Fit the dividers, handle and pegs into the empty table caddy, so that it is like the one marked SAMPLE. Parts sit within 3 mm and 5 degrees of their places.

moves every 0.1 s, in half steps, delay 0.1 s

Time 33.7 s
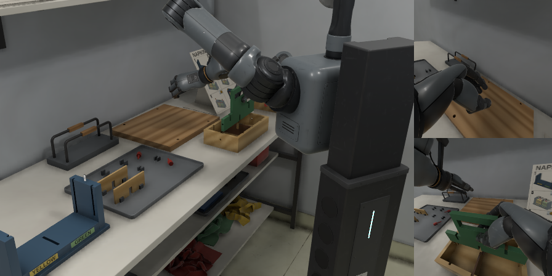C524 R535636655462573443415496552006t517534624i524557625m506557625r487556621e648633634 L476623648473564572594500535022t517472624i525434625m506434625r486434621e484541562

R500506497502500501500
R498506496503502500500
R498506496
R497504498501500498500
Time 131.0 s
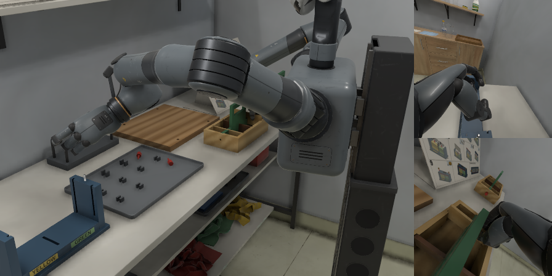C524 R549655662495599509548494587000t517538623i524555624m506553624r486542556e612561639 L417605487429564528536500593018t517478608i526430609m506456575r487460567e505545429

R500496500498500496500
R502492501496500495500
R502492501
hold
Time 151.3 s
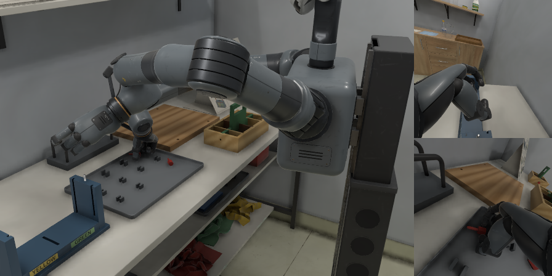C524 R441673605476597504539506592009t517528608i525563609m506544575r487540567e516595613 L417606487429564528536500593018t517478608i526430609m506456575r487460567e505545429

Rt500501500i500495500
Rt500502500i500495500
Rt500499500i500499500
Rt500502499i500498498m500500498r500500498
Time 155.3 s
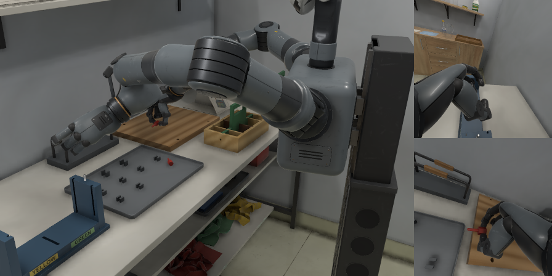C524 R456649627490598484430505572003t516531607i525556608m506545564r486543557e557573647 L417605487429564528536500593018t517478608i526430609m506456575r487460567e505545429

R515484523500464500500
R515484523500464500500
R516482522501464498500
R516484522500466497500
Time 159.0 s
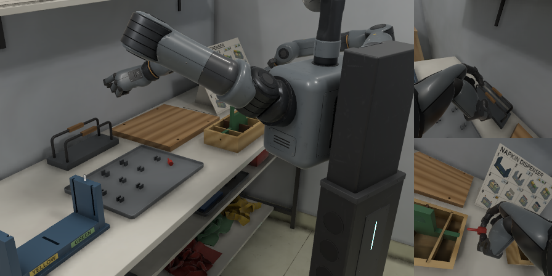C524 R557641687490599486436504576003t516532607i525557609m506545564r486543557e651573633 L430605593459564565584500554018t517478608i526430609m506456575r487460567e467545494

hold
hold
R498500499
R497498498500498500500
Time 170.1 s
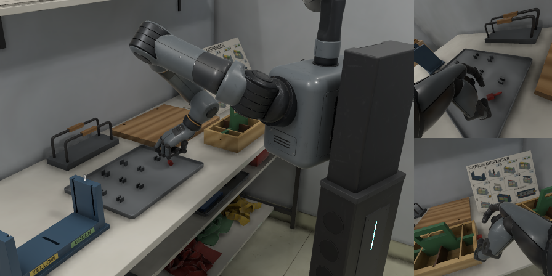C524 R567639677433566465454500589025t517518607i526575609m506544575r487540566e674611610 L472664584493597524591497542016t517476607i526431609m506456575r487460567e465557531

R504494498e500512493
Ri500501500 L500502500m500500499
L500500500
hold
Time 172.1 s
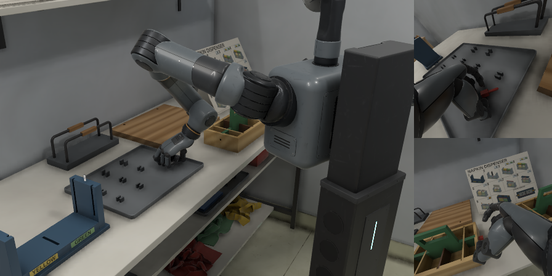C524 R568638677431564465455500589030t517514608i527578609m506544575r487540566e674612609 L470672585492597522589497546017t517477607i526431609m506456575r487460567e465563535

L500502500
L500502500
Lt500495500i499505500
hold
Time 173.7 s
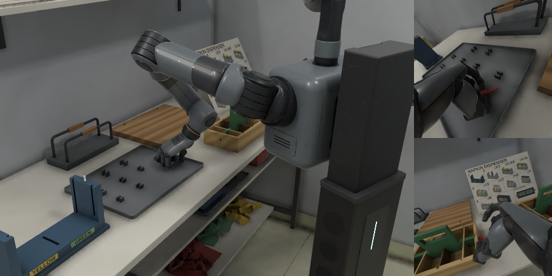C524 R568638677431564465455500589030t517514608i527578609m506544575r487540566e674612609 L470673585492597523589497546004t517470607i525442608m506456572r487460564e465563535

Lm500500497r500500497
Lm500500497r500500497
hold
Lm500500498r500499498
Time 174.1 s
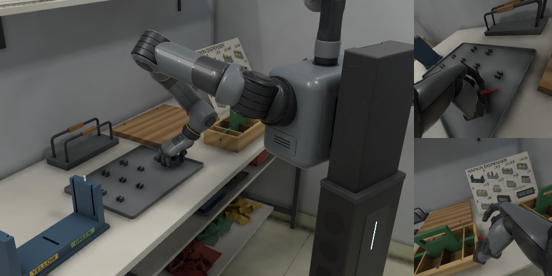C524 R568638677431564465455500589030t517514608i527578609m506544575r487540566e674612609 L470673585492597523589497546004t517470607i525442608m506456567r487459559e465563535

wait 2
Rt500497503i500503504 L500500500r500500501
L500498500m500500501
Rt500495506i500505507 L500490500m500500502r500500502
L500480500t501495499i500504499r500500502
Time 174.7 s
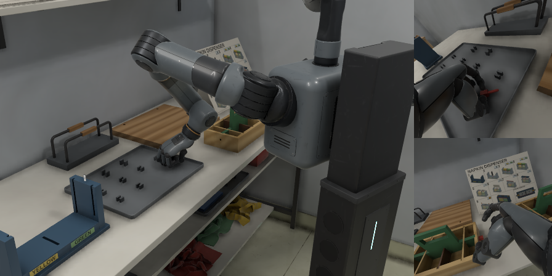C524 R568638677431564465455500589035t517511612i527582614m506544575r487540566e674612609 L470672585492597522589497546004t517470607i525443608m506456568r487459560e465563535

L503470502500504500500i500505498r500500501
Rt500499502 L511466505500508500500t501494498
L521468512500516500500t501493498i499507497m500500499r500500499
L529472521500524500500t501492497i499507496m500500498r500499498
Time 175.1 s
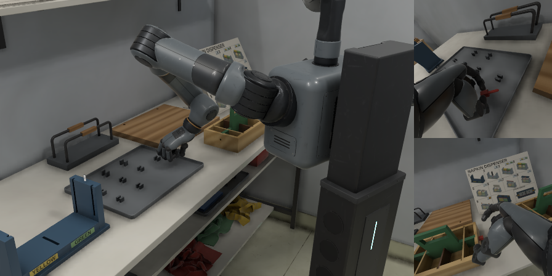C524 R568638676431564465455500589039t517509616i527584617m506544575r487540566e674612609 L472665587493597523592497540003t517469608i525443609m506456569r487459561e465558532

L536480528500530500500t501494498i499506497m500500497r500500497
L541488529500536500500m500500497r500499497
L542496530500538500500m500500497
L542498530500538500500m500499498r500499498
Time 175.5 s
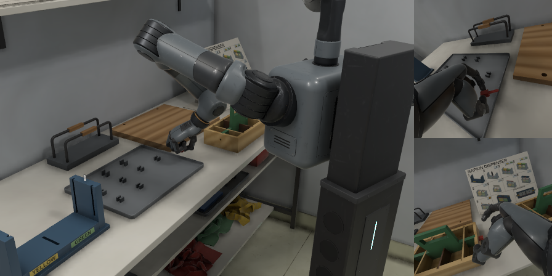C524 R568638677431564465455500589039t517509616i527584617m506544575r487540566e674612609 L481662593499597524599497515003t516469608i525443609m506456565r487458558e467556535

L542500530500536500500
L543502529500536500500
L545504530500538500500e514494522
L542504530500536500500e513492519
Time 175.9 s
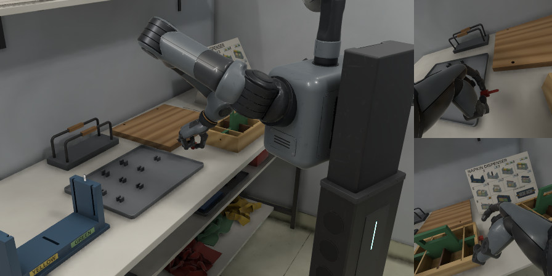C524 R568638677431564465455500589039t517509616i527584617m506544575r487540566e674612609 L491663600506597522599497487004t516469608i525443609m506455564r486458557e470555539

L542502530501536498500e513494517
L542502530501536498500m500500499e511498515
L539506531500532500500t502494498
L535510530500526500500
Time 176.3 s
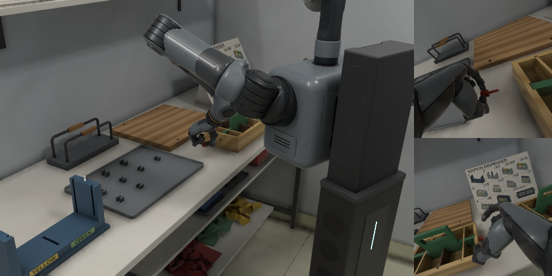C524 R568638676431564465455500589039t517509616i527584617m506544575r487540566e674612609 L500664606511597520592497462004t517469608i525443609m506455563r486458557e473555544

L527510527501518498500
L519512521501510498500
L512510514
L507506507
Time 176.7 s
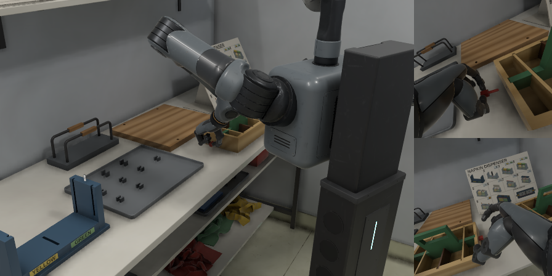C524 R568638677431564465455500589039t517509616i527584617m506544575r487540566e674612609 L505666611514597519588497453004t517469608i525443609m506455563r486458557e475557548

L502502504
hold
hold
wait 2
L506496499499492502500
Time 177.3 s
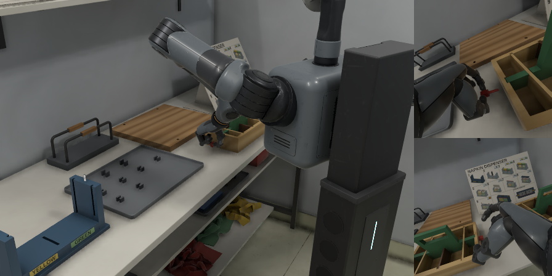C524 R568638677431564465455500589039t517509616i527584617m506544575r487540566e674612609 L506666611514597519589497454004t517469608i525443609m506455563r486458557e475557548

L510494500498484503500
L511494505498488503500
L507498507
hold
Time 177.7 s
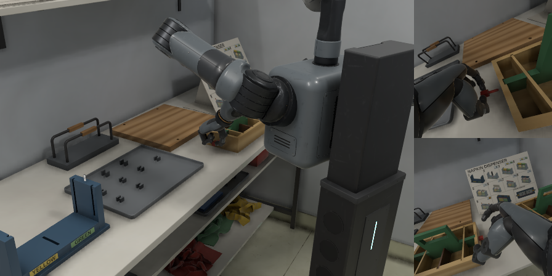C524 R568638677431564465455500589039t517509616i527584617m506544575r487540566e674612609 L507665612510598519592498461004t517469608i525443609m506455563r486458557e477558551

hold
L500500500
hold
hold
L500500503
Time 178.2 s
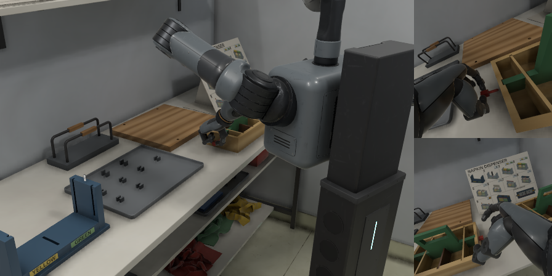C524 R568638677431564465455500589039t517509616i527584617m506544575r487540566e674612609 L507665612510598519592498461004t517469608i525443609m506455563r486458557e477558551

L503500507
L506500509
L506500509
hold
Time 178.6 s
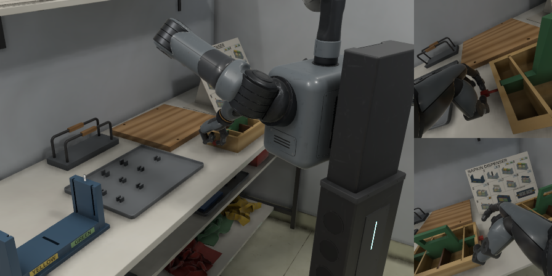C524 R568638677431564465455500589039t517509616i527584617m506544575r487540566e674612609 L508666614510598519592498461004t517469608i525443609m506455563r486458557e478559552

hold
L500500500
hold
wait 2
L500500503
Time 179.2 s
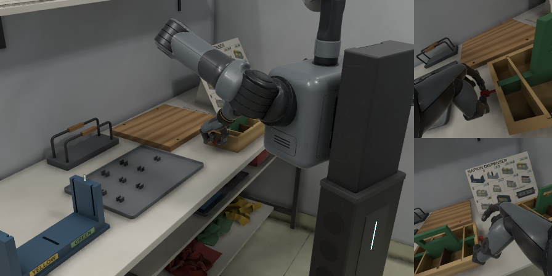C524 R568638677431564465455500589039t517509616i527584617m506544575r487540566e674612609 L509666614510598519592498461004t517469608i525443609m506455563r486458557e478559553

L504500505
L507500507
L506500509
L504500508
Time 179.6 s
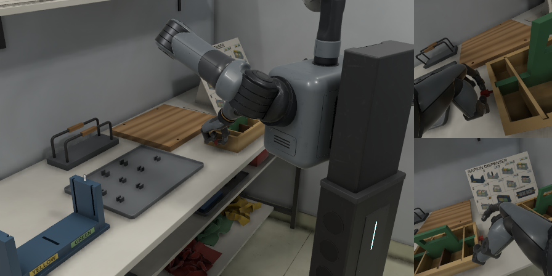C524 R568638677431564465455500589039t517509616i527584617m506544575r487540566e674612609 L510666616510598519592498461004t517469608i525443609m506455563r486458557e479559554

L504500508
L506498509
L506498509
L504500508
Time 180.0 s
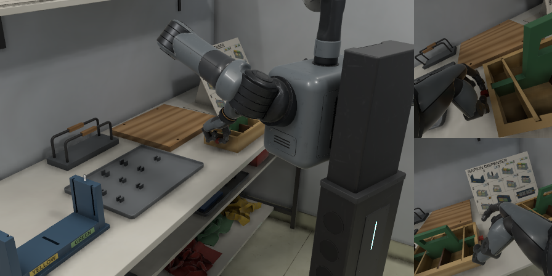C524 R568638677431564465455500589039t517509616i527584617m506544575r487540566e674612609 L511666618510598519592498461004t517469608i525443609m506455563r486458557e480560555

L505500506
hold
hold
Lt501496498i499505497
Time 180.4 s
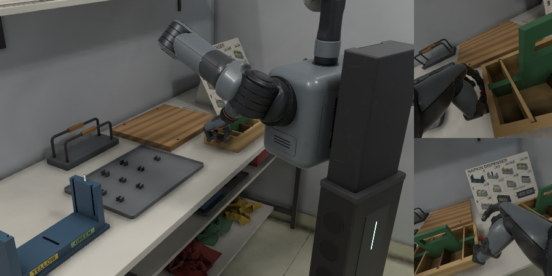C524 R568638676431564465455500589039t517509616i527584617m506544575r487540566e674612609 L511666619510598519592498461003t517469608i525443609m506455563r486458557e480560556

Lt501499499i500502499
Lt500501500i500499500
Lt500501500i500498500
Lt500502500i500497500
Lt500503500i500497500
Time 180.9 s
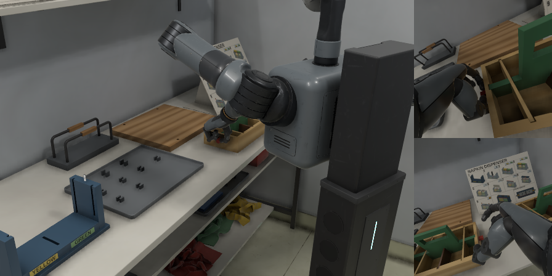C524 R568638677431564465455500589039t517509616i527584617m506544575r487540566e674612609 L511666619510598519592498461005t517470608i525442609m506455563r486458557e480560556

Lt500506500i501492500m500501504r500501503
Lt500504500m500502507r500501505
Lt500502500m500502508r500500506
L500500500m500500506r500501506
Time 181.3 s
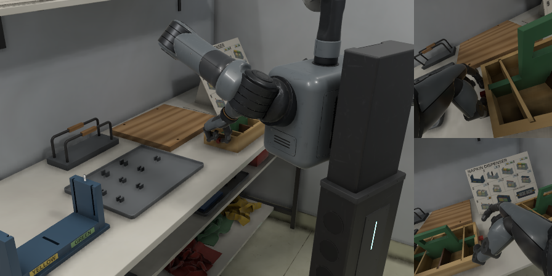C524 R568638677431564465455500589039t517509616i527584617m506544575r487540566e674612609 L511666619510598519592498461013t517475608i526434609m506457568r487459560e480560556

Lt500499500m500499505r500501505
hold
L498500499r500501502
Lm500500501
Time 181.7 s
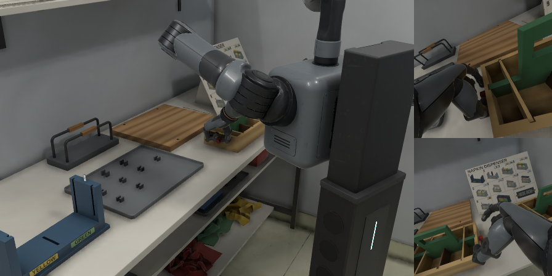C524 R568638677431564465455500589039t517509616i527584617m506544575r487540566e674612609 L511666619510598519592498461013t517474608i526433609m506456574r487460566e480560556

L498500496r500500501
L494504491
L490508483
L493508475
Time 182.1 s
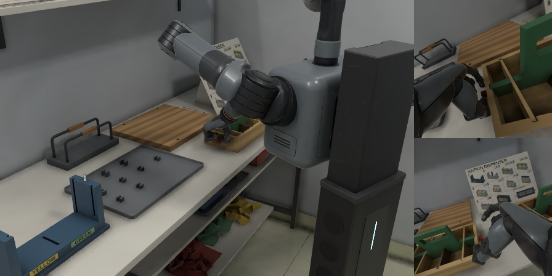C524 R568638677431564465455500589039t517509616i527584617m506544575r487540566e674612609 L510666617510598519592498461013t517474608i526433609m506456575r487460567e479560555

L500506473
L512504477
L522502484
L522500494
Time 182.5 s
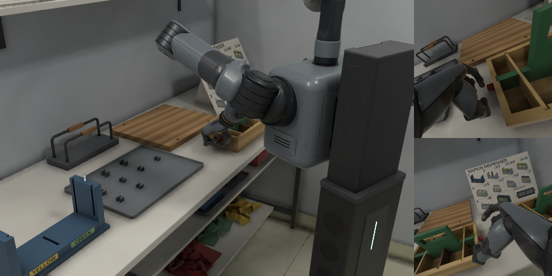C524 R568638676431564465455500589039t517509616i527584617m506544575r487540566e674612609 L511667612510598519592498461013t517474608i526433609m506456575r487460567e479560554

L514500501
L506500505
L504500505
hold
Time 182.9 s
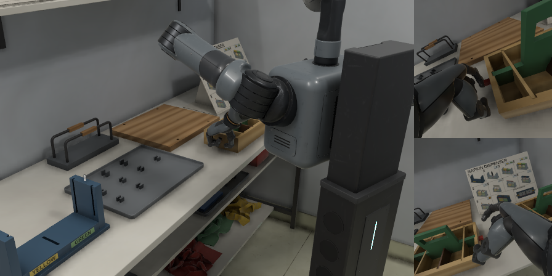C524 R568638677431564465455500589039t517509616i527584617m506544575r487540566e674612609 L514668612510598519592498461013t517474608i526433609m506456575r487460567e480560556

L502500501
hold
hold
Li500500499
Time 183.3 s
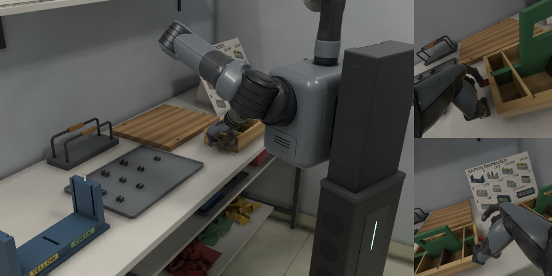C524 R568638676431564465455500589039t517509616i527584617m506544575r487540566e674612609 L514668613510598519592498461013t517474608i526433609m506456575r487460567e481560556

L498500499
L498500496
L496492492
L494482488
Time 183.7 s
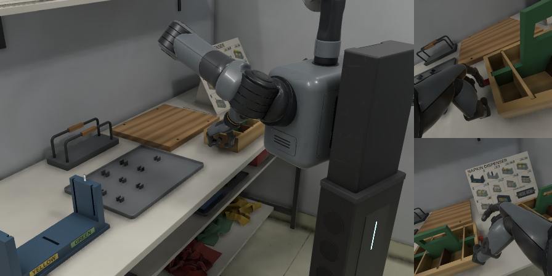C524 R568638677431564465455500589039t517509616i527584617m506544575r487540566e674612609 L514667612510598519592498461013t517474608i526433608m506456575r487460567e480560555

L492464487i500500501
L493444490
L496426492t500503500i500497500
L498412496i500497500e497442453
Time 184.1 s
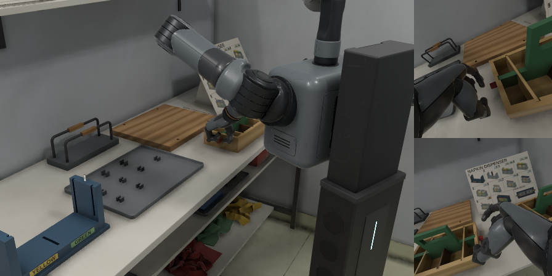C524 R568638677431564465455500589039t517509616i527584617m506544575r487540566e674612609 L513658610510598519592498461013t517474608i526433609m506456575r487460567e478552548

L500400500t500505500i500495500
L502394501498500499500
L500400500t500505500i500495500
L500412500t500504500i500496500
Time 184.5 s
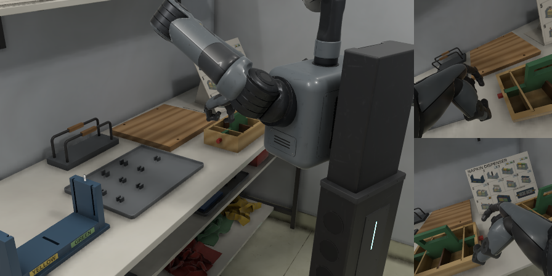C524 R568638677431564465455500589039t517509616i527584617m506544575r487540566e674612609 L513636610510598519592498461020t517479608i526428609m506456575r487460567e477541536

L500432500t500505500i500496500
L499454502t500505500i500496500
L499474502
hold
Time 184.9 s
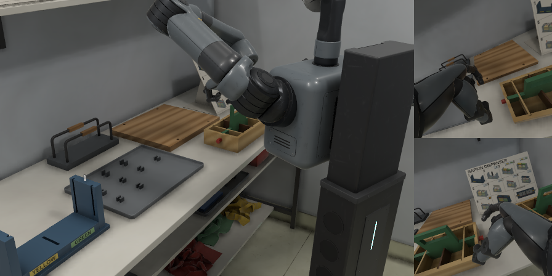C524 R568638676431564465455500589039t517509616i527584617m506544575r487540566e674612609 L513623609511598518592497461028t517484608i527423609m506456575r487460567e477538531

hold
hold
hold
hold
